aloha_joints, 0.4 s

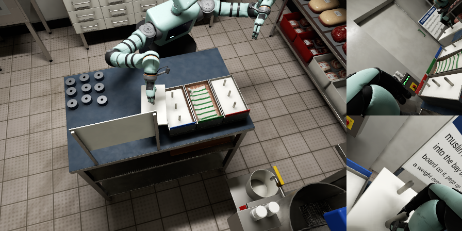R joints 99 92 -47 92 112 -124 104, 588 -453 1029, 1 0 -100, 74 -67 1, 1, tips 15 29 104, 13 48 105, 5 38 53. L joints 89 70 -14 96 126 -91 25, 586 193 1117, 27 -34 -90, -55 71 -43, 24, tips 12 -21 105, 18 -57 105, 4 -57 105. Torso joints 94. Base. Camera 1218 -751 2075, -42 28 -87, 55 83 0
[1.558, 1.217, -0.240, 1.668, 2.199, -1.587, 0.433, 0.29, 0.012, -0.021, 0.105, 0.018, -0.057, 0.105, 0.004, -0.057, 0.105, 1.724, 1.613, -0.818, 1.606, 1.959, -2.159, 1.811, 0.01, 0.015, 0.029, 0.104, 0.013, 0.048, 0.105, 0.005, 0.038, 0.053, 0.094, 0.000, 0.000, 0.000]

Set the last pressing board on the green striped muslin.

[1.556, 1.219, -0.238, 1.670, 2.200, -1.586, 0.432, 0.29, 0.013, -0.022, 0.105, 0.018, -0.057, 0.105, 0.004, -0.057, 0.105, 1.843, 1.461, -0.896, 1.607, 2.006, -2.297, 2.012, 0.00, 0.016, 0.042, 0.099, 0.015, 0.035, 0.100, 0.005, 0.038, 0.053, 0.094, 0.000, 0.000, 0.000]
